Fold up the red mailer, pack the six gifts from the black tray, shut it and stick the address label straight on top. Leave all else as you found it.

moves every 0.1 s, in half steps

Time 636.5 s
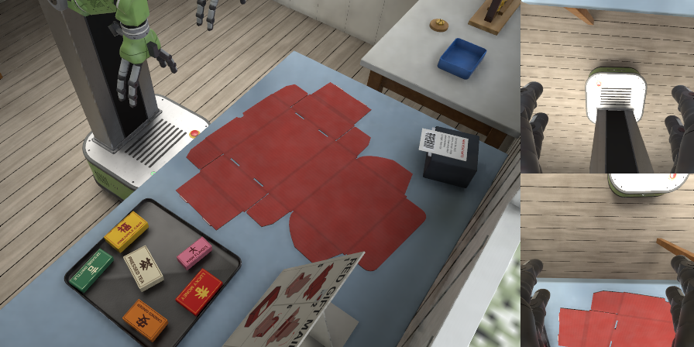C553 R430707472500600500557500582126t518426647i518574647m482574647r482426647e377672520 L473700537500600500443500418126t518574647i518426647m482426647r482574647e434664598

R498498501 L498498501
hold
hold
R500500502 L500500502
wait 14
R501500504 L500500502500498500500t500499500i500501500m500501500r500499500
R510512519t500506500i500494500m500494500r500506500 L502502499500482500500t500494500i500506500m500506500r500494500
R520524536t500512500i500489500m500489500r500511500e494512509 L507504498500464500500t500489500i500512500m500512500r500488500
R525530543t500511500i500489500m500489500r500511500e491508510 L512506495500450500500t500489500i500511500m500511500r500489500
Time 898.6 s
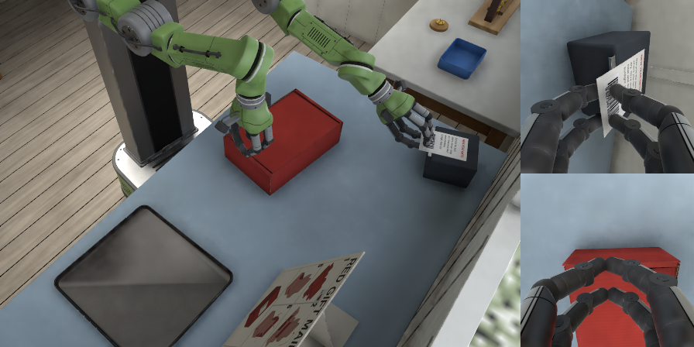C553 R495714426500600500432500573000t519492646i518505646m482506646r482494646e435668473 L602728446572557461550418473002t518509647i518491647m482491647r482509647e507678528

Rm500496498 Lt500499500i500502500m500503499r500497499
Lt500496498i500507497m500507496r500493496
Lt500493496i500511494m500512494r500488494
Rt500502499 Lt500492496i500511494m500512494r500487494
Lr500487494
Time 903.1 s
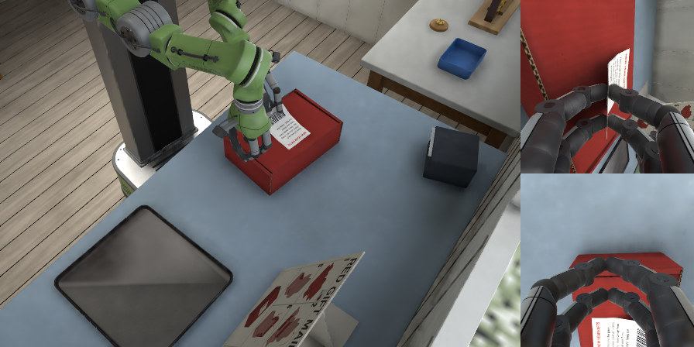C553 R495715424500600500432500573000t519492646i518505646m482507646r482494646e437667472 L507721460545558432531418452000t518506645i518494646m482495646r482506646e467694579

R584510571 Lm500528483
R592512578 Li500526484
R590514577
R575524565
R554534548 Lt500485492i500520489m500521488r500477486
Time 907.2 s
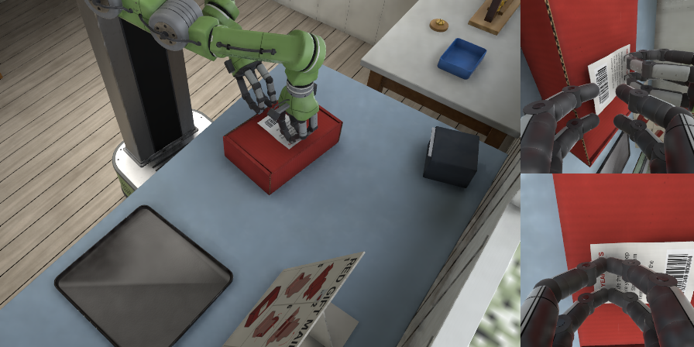C553 R522725445501600500432501573000t519495645i518504646m482505646r482496646e452668478 L502719466545557432531418452015t518516646i518484647m482484647r482515647e466693584

hold
hold
L501488529503498503500
R493510502 L508474560507494506500
R490496506 L529464585510492509500
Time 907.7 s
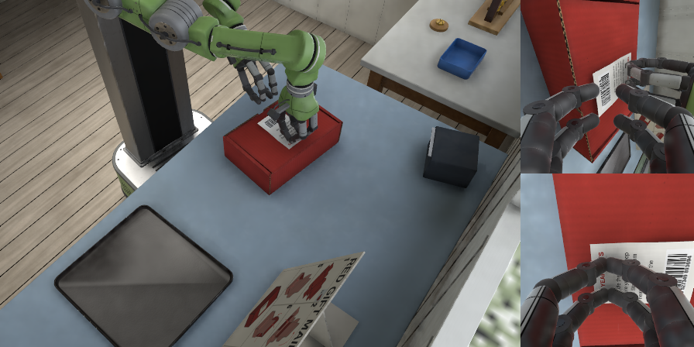C553 R522725445500600500432501573000t519495645i518504646m482505646r482496646e452668478 L504716473545561434535421450015t518516646i518484647m482484647r482515647e466692588

R483482512 L550460590512490509500t500503500i500497500m500497500r500503500
R468478529 L568460592514488510500t500508500i500492500m500492500r500509500e463488518
R454488545e456518529 L575458590516486510500t500513500i500487500m500487500r500514500e464504489
R463514536 L573462581514488510500t500516500i500483500m500483500r500517500e472508471
R482528514 L566466569514488510500t500517500i500482500m500482500r500518500
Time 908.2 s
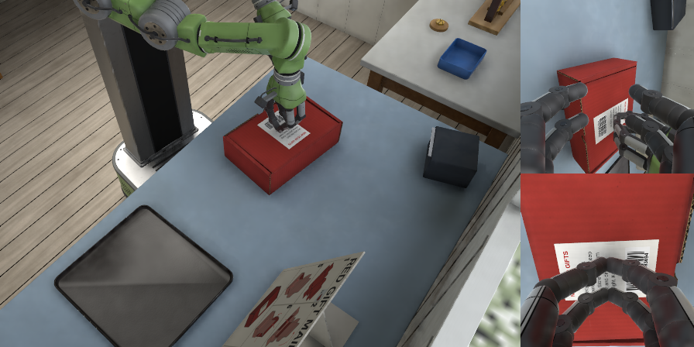C553 R515724453501600500432501573000t519495645i518504646m482505646r482496646e445672483 L521706495544571446546430446047t518532647i518469647m482469647r482531647e457690591

R496526501 L557476555514488510500
R500508500 L544482541511490507500
R493492504 L525490525507494504500
R487478511 L508496510
R468476531
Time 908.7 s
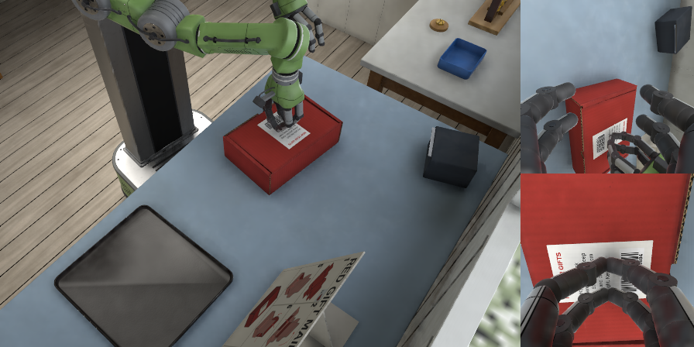C553 R513722454500600500432500573000t519495645i518504646m482505646r482496646e444672484 L529703502544577453553436444065t518541646i518459647m482459647r482541647e457688585

R451490548
R460514538
R484528517
R498524501
R500506498
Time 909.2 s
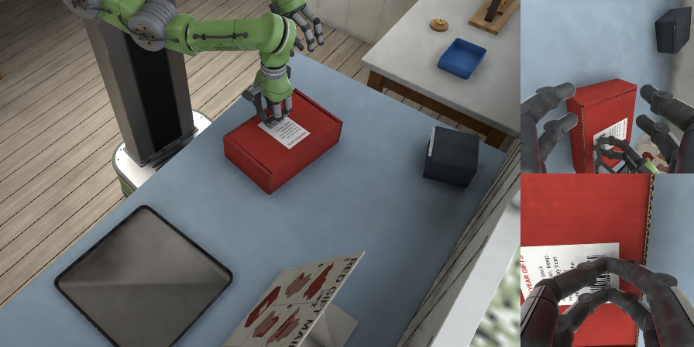C553 R508725460500600500432500573000t519495645i518504646m482505646r482496646e437677488 L529703503544577453552436444065t518541646i518459647m482459647r482541647e457688585

R495472495
R485440486i500470481m500470481r500529481
R460426460t499510494i500481489m500481489r500518489
R434438431t499492499i500504498m500504498r500495498
R415456408t500481501i500521501m500520501r500479501
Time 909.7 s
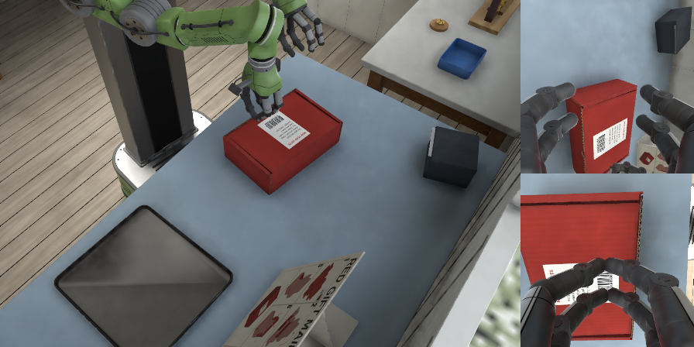C553 R499712450501600500432501573000t518490645i518506644m482507645r482493644e433671486 L529703503544577453552436444065t518541646i518459647m482459647r482541647e457688585

R411470400t500480502i500524502m500522502r500478502
R414480405m500517502
R422482413i500508500
R434486431r500497500
R451488447
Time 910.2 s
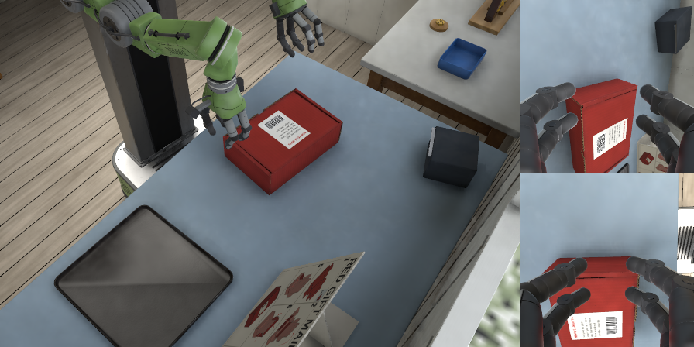C553 R479707429501600501432500573039t518472647i518527646m482527647r482473647e425667479 L529703502544577453552436444065t518541646i518459647m482459647r482541647e457688585

R472492473
hold
hold
R500500502
hold
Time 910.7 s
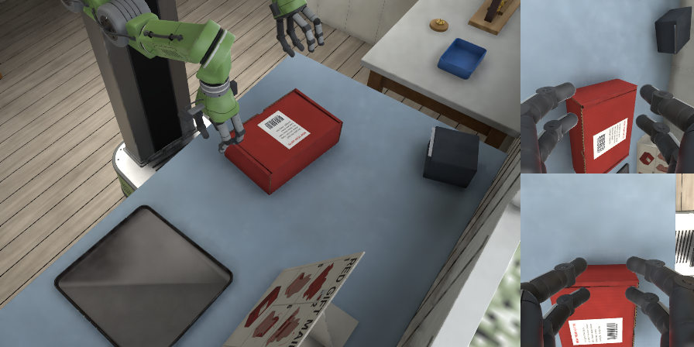C553 R477707427500600500432500573039t518472647i518528646m482528647r482472647e424666478 L529703503544577453552436444065t518541646i518459647m482459647r482541647e457688585

hold
hold
hold
hold
hold
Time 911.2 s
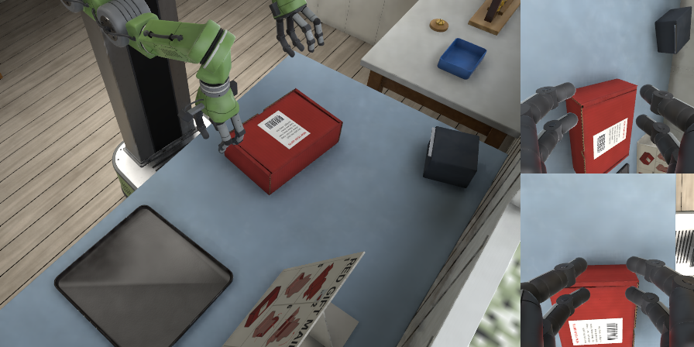C553 R477707427500600500432500573039t518472647i518528646m482528647r482472647e424666478 L529703503544577453552436444065t518541646i518459647m482459647r482541647e457688585

hold
hold
hold
hold
hold
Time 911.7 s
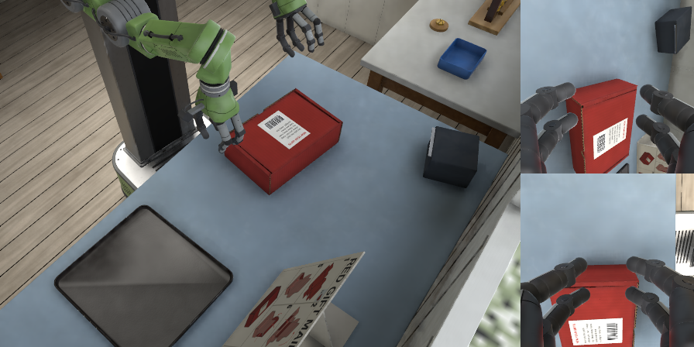C553 R477707427500600500432500573039t518472647i518528646m482528647r482472647e424666478 L529703503544577453552436444065t518541646i518459647m482459647r482541647e457688585

done
